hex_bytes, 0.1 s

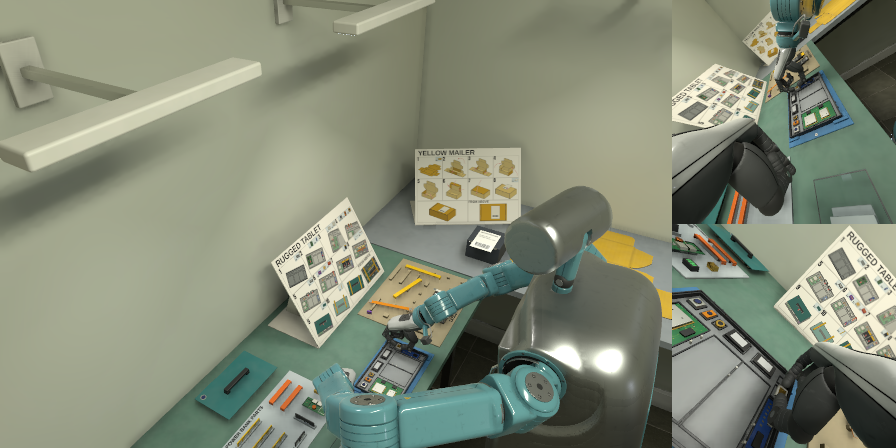R 162 1134 1072, 0 100 0, -85 0 53, 4, tips 18 33 107, 18 59 108, 7 44 63. L 5 1074 830, 0 100 1, -13 0 -99, 0, tips 21 -44 80, 17 -47 124, 6 -43 74. Base. Camera 1145, -1 55 84, 100 2 0

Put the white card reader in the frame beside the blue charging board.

8077FD8127D97FB83BFED800800800800800800800800800800800800800800800FFF800800800800800800800800800800800800
